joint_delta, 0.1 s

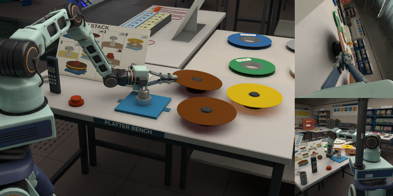R joints -53 81 -19 77 -110 58 -104, 709 282 63, 97 -21 -11, 11 -2 99, 1. Torso joints 392. Base. Camera -92 -1097 768, 39 80 -45, 90 -44 1

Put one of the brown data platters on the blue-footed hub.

R495483497517498499501499
